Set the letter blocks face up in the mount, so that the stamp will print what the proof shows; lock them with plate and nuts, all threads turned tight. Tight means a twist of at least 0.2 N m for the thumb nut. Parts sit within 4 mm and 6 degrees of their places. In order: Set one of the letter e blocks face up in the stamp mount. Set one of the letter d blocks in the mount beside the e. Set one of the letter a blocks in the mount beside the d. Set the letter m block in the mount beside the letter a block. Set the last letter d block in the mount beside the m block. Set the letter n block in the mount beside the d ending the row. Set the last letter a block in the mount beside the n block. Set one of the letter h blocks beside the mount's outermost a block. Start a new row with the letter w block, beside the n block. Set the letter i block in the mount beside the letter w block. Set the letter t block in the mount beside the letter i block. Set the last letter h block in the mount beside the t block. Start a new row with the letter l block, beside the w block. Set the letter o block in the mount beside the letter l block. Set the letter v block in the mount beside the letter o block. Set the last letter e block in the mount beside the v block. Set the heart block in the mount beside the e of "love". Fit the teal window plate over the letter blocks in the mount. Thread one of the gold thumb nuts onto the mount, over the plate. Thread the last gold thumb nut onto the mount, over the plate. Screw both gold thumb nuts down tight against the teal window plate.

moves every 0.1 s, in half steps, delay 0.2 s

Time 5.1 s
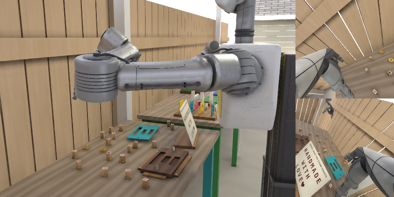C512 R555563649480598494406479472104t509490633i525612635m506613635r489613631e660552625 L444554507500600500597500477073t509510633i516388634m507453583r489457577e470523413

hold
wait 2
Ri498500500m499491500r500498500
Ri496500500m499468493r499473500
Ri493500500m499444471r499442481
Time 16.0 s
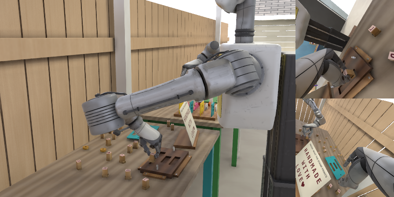C512 R555563649480598494406479472025t514522634i517579635m507547580r489544572e661551625 L503621529511590541410491543007t516466634i517435636m507451567r489453560e469552438

L505506497
L507500495
L507500495
L503502497500500497500
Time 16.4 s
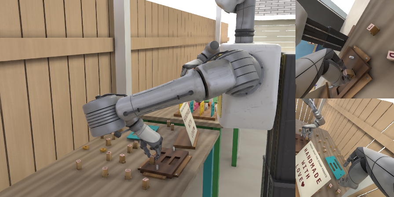C512 R555563649480598494406479472025t514522634i517579635m507547580r489544572e661551625 L503623529510590542410490543006t516466634i517435636m507451567r489453560e469553438

L498502499497500492500
L496504499495500488500e500502516
L494504500495500488500
L496504499497500492500
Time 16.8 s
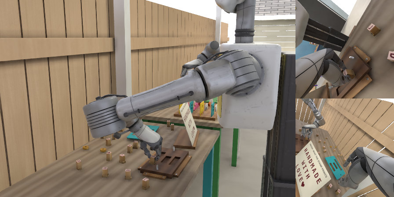C512 R555563649480598494406479472025t514522634i517579635m507547580r489544572e661551625 L504624529513591540410494542007t516466634i517435636m507451567r489453560e469554439

L497502497498500496500
L498502496
L500504497
hold
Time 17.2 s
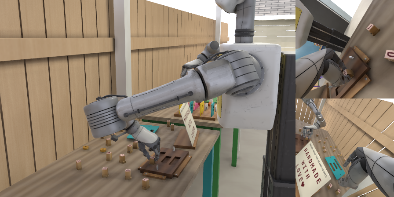C512 R555563649480598494406479472025t514522634i517579635m507547580r489544572e661551625 L503625529518591538410500543007t516466634i517435636m507451567r489453560e469554440

hold
hold
L501492498
L503482497t501489497
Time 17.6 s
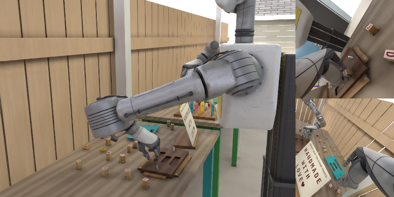C512 R555563649480598494406479472025t514522634i517579635m507547580r489544572e661551625 L503625529518591538410500543007t516466634i517435636m507451567r489453560e469555440

L500462497
L500446497
L501452498
L503468497
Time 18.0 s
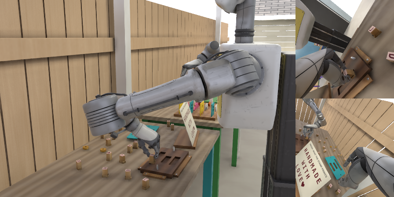C512 R555563649480598494406479472025t514522634i517579635m507547580r489544572e661551625 L502620529518591538410500543007t516466634i517435636m507451567r489453560e469553440

hold
L501494498
hold
hold
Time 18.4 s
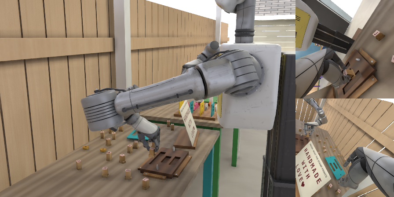C512 R555563649480598494406479472025t514522634i517579635m507547580r489544572e661551625 L503614529518591538410500543007t516466634i517435636m507451567r489453560e468549439

hold
hold
hold
L503500497
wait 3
L500498500498496496500
L500500503497494492500
L503506500500496497500
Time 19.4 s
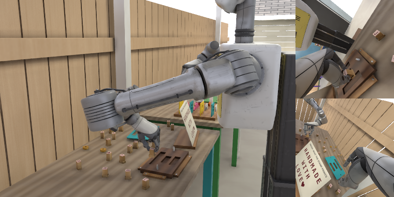C512 R555563649480598494406479472025t514522634i517579635m507547580r489544572e661551625 L503614529518591538410500543007t516466634i517435636m507451567r489453560e468549439

L505514497503498505500e500500500
L507520495504500511500
L505524497505500512500
L504526495506500511500
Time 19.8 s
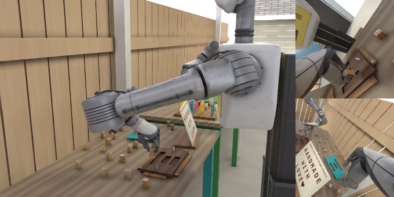C512 R555563649480598494406479472025t514522634i517579635m507547580r489544572e661551625 L503616529518591538408502540007t516466634i517435636m507451567r489453560e468550439

L502522494505500510500
L501516496
L501512496
L504508495
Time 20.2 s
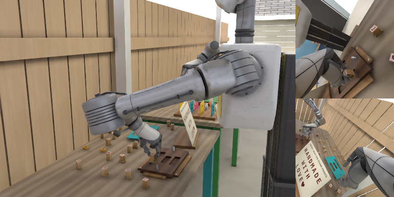C512 R555563649480598494406479472025t514522634i517579635m507547580r489544572e660551625 L503622529511590541409493540007t516466634i517435636m507451567r489453560e469552438

L507502495
L508500497
hold
L503502497498500493500
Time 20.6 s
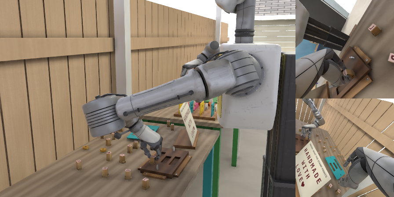C512 R555563649480598494406479472025t514522634i517579635m507547580r489544572e660551625 L504623528511590541409493540007t516466634i517435636m507451567r489453560e469553438

L497504500495500485500
L494504500493500483500
L493504499493500486500
L494504498
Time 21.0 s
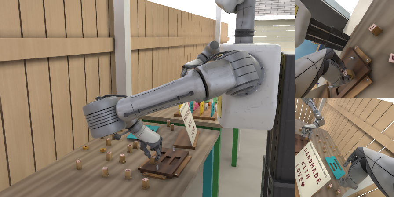C512 R555563649480598494406479472025t514522634i517579635m507547580r489544572e661551625 L504624528515590540408497540007t516467634i517435635m507451567r489453560e469554438

hold
L501502498500500500500
L501504498
hold
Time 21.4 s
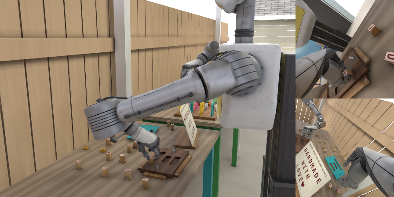C512 R555563649480598494406479472025t514522634i517579635m507547580r489544572e661551625 L503625528520591537408504540007t516466634i517435635m507451567r489453560e470555440

hold
L500500497t501491498i501508497
Lt500497499i500503499
Lt500501500i500499500
hold
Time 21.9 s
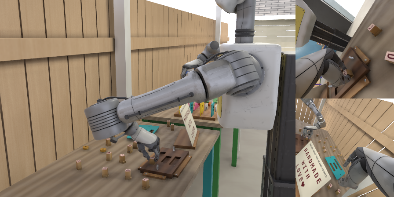C512 R555563649480598494406479472025t514522634i517579635m507547580r489544572e660551625 L503625529521591537408504540007t516466634i517435635m507451567r489453560e470556440

Lt500501500
L501496498t500501500i500499500
L503482497t500503500i500497500
L501466498t499506500i499492500m500501503r500501503e493478502
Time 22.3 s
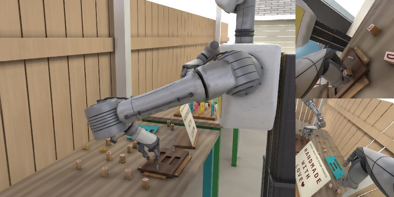C512 R555563649480598494406479472025t514522634i517579635m507547580r489544572e660551625 L503625528521591537408504540009t516468634i517433636m507451567r489453560e470556440

L498450496t499509500i500490500m500501504r500501506e490466499
L489444491497498500500i500491500m500501508r500501506e488460495
L463460478492496503500r500501506
L435482464485492508500m499500507r500502505
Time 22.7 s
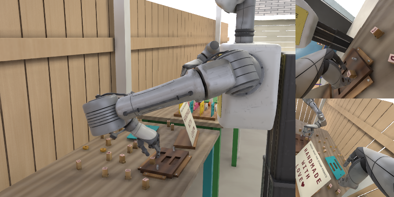C512 R555563649480598494406479472025t514522634i517579635m507547580r489544572e661551625 L502618528520591537408504540021t514476634i516424636m507453571r489455565e468549439

L402494448477488511500m499500505
L381498435472484513500e492458491
L367498431470482513500e493458496
L365500429467484513500e493464508
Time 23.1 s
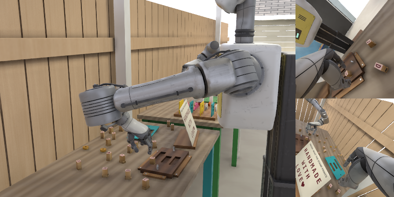C512 R555563649480598494406479472025t514522634i517579635m507547580r489544572e660551625 L486614520513596527406503533025t514478634i517420636m506453579r489457571e467542435

L378504435470486513500e494476519
L397510447474488512500e497488521
L431514463482492508500e497496524
L465516477489496504500e500506518
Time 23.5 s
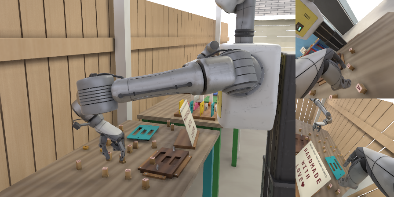C512 R555563649480598494406479472025t514522634i517579635m507547580r489544572e661551625 L459615506503600507402501521025t514478634i517420636m506453580r489457571e466537437

L488510489495498503500
hold
hold
L501498498
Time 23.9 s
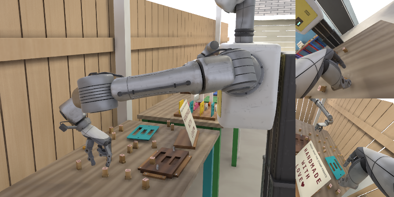C512 R555563649480598494406479472025t514522634i517579635m507547580r489544572e661551625 L452617502501600500402501518025t514478634i517420636m506453580r489457571e466537439

hold
R501488496e497490503 L501488498e499490504
R501470496e497474503 L503472497e500474503
R503454497e497458503 L503456497e500460503
R503448497e497452503 L503448497e500454503
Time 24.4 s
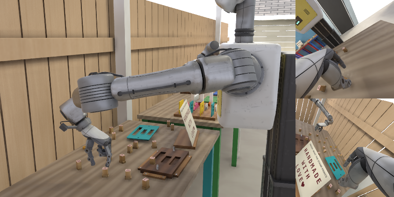C512 R555562649480598494406479472025t514522634i517579635m507547580r489544572e661550625 L452617502500600500402500518025t514478634i517420636m506453580r489457571e465536439

R503448497e497452503 L501448498e499454504
R501456498e497454503 L501456498e500458506
R501470498e499466502 L501472498e500470506
hold
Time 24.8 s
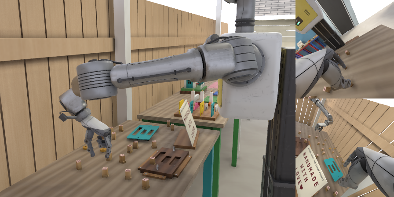C512 R555551649480598494406479472025t514522634i517579635m507547580r489544572e660539625 L452606502500600500402500518025t514478634i517420636m506453580r489457571e465525439

hold
hold
hold
hold
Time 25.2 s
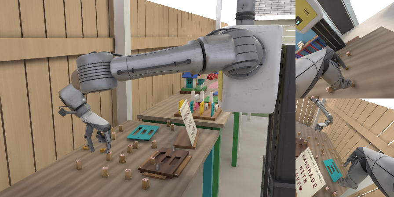C512 R555549649480598494406479472025t514522634i517579635m507547580r489544572e661537625 L452604502500600500402500518025t514478634i517420636m506453580r489457571e465523439

B499498502
B495490508
B488476518
R506500502 B482462529
B477452536
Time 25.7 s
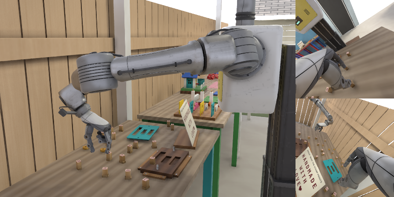C512 R554549649480598494407479471025t514522634i517579635m507547580r489544572e661537630 L453604501500600500401500517025t514478634i517420636m506453580r489457571e470523440

B475447540
B474447540
B476450538
B480459532
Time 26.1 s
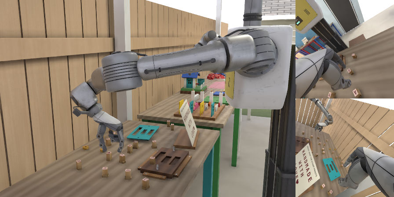C512 R554549661480598492410479463025t514522634i517579635m507547580r489544572e660537648 L466603504500600500400500508025t514478634i517420636m506453580r489457571e485523443

B486471523
B493485512
L499500492
hold
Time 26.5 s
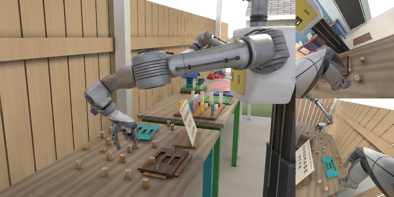C512 R550549673482598490414479454025t514522634i517579635m507547580r489544572e657537671 L478603508500600500400500498025t514478634i517420636m506453580r489457571e504523448

hold
hold
hold
hold
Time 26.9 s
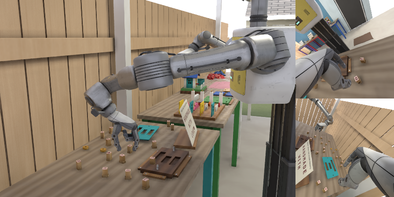C512 R549549671482598491414479454025t514522634i517579635m507547580r489544572e657537670 L478604506500600500400500498025t514478634i517420636m506453580r489457571e504523448

hold
hold
hold
hold
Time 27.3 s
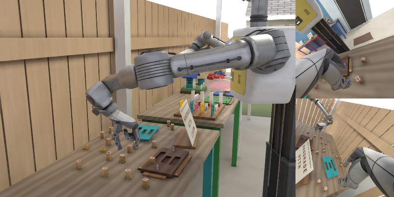C512 R550549672481598490414479454025t514522634i517579635m507547580r489544572e658537670 L478603507500600500400500498025t514478634i517420636m506453580r489457571e504523449

L503510500
L503526503
L502552504
L500570506
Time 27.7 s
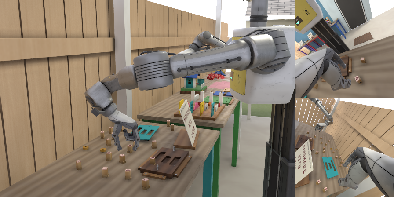C512 R550549672482598490414479454025t514522634i517579635m507547580r489544572e657537670 L478604507500600500400500498025t514478634i517420636m506453580r489457571e504524449

L500564506
L502540504
L503516500
L504504498
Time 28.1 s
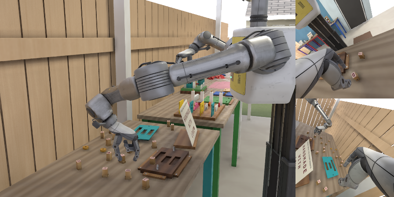C512 R549549672482598490414479454025t514522634i517579635m507547580r489544572e657537670 L478618509500600500400500498025t514478634i517420636m506453580r489457571e505533454

Le498494506
hold
hold
L502506494t500498500i499502500
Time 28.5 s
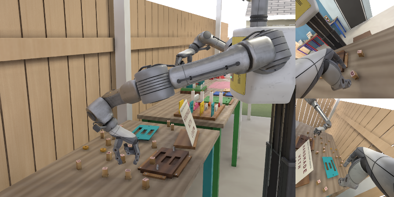C512 R550549672482598490414479454025t514522634i517579635m507547580r489544572e658537670 L478619509500600500400500498025t514478634i517420636m506453580r489457571e505533454

L504514490t500499500i500502500
L505526486500498500500t500495499i500505499
L505534483t500499500i500502500
L505530486502498501500
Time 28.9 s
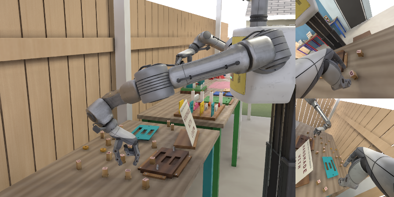C512 R550549672482598490414479454025t514522634i517579635m507547580r489544572e658537670 L478620508500600500400500498024t514477634i516421636m506453580r489457571e505534454

L504520493t500497500i500504500
L503508497t500500501i500502500
L503502500500500500500t500499500i500502500
hold
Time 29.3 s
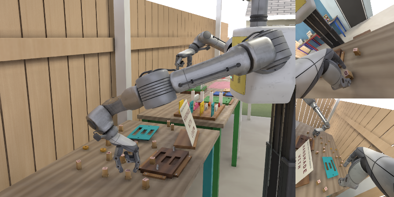C512 R550549672482598490414479454025t514522634i517579635m507547580r489544572e658537670 L478626506500600500400500497021t514475634i517424636m506453580r489457571e506537453

Lt500499500
Lt500499500i499502500
Lt501496500i500506500
Lt501495500
Li500506500
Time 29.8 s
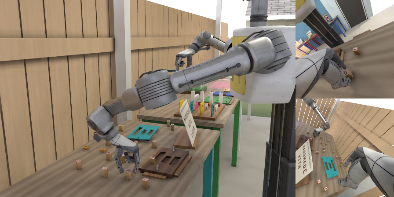C512 R550549672482598490414479454025t514522634i517579635m507547580r489544572e658537670 L478627506500600500400500497018t515474634i516425636m506453580r489457571e506538453

Lt500496500i500506500
Lt500496500i500506500
Lt501496500i501507500
Lt500498500i501504499
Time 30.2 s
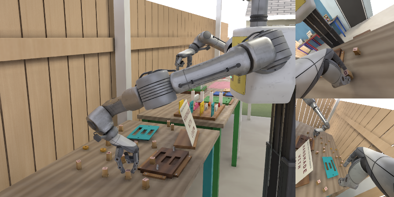C512 R550549672482598490414479454025t514522634i517579635m507547580r489544572e658537670 L478627506500600500400500497010t515469634i517433636m506453580r489457571e506538453

Lt500494498i501508497m500500498r500500499
Lt501489497i502511496m500500496r500500497
L503498497t501487496
L503484497t501486496i501511496m500500497r500500497
